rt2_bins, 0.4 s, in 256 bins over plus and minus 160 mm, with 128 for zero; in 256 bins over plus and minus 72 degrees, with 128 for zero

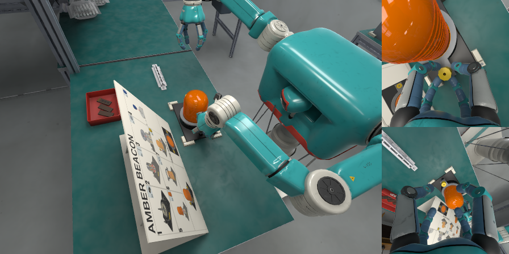R 415 -323 993, 2 23 -97, -8 97 23, 60, tips 0 -37 123, 36 0 123, 0 36 123, -36 0 123. L 472 -82 807, -4 -42 -91, -99 -10 9, 29, tips 0 24 123, 21 0 123, 0 -18 123, -18 0 122. Camera 733 271 1398, -30 -51 -81, -90 42 7

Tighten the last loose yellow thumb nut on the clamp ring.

0 128 128 128 128 128 128 134 128 128 128 128 128 128 128 128 128 128 128 128 128 128 128 131 121 111 216 128 127 127 125 128 126 128 131 127 130 128 127
